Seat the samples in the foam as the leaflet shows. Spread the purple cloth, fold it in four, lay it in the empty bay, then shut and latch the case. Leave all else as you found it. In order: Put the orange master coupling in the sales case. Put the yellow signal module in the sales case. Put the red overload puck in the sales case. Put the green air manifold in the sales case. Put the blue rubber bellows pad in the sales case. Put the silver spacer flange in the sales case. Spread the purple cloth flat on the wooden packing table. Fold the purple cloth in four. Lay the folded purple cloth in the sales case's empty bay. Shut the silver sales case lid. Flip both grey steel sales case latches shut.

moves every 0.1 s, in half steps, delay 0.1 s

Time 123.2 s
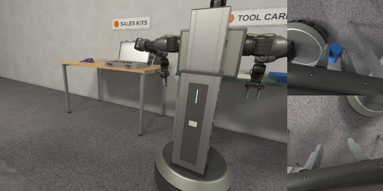C517 R705580523500600500402500520060e754488497 L555579616511599492558500582025e492490615

R500458500e500454500 L500458500e500454500
R500458500e500454500 L500458500e500456500
R500456500e500452500 L500454500e500454500
R500458500e500454500 L500458500e500454500
R500456500e500454500 L500456500e500454500
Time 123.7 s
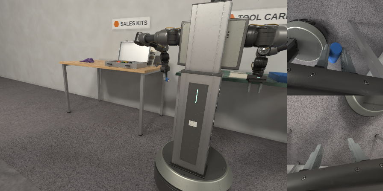C517 R705567523500600500402500520060e754475497 L555567616511599492558500582025e491478615

R500456500e500452500 L500456500e500454500
R500454500e501450497 L500454500e500450500
R502456499e500452500 L500456500e500452500
R502456499e500452500 L500456500e500454500
R500458500e500454500 L499458498e500456500
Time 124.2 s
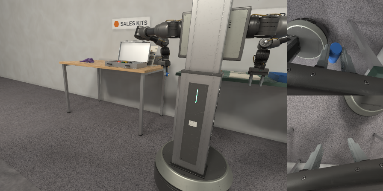C517 R705555523500600500402500520060e754463497 L555555616511599492558500582025e492465615

R499456498e500452500 L500454500e500452500
R499456498e500454500 L500456500e500452500
R500456500e500454500 L500456500e500454500
R500456500e500452500 L500456500e500454500
R500458500e500454500 L500456500e500454500
